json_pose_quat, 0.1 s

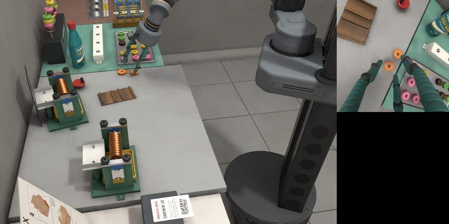R 678 -9 48, 42 8 -90, 89 17 43, 65. Base. Camera 139 1141 821, 24 -73 -64, -95 -31 0
{"arm": {"position": [0.678, -0.009, 0.048], "rotation": [0.141, 0.621, 0.752, 0.171], "gripper": 0.065}, "base": [0.000, 0.000, 0.000]}

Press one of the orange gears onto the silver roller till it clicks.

{"arm": {"position": [0.684, -0.008, 0.030], "rotation": [0.142, 0.621, 0.752, 0.172]}}
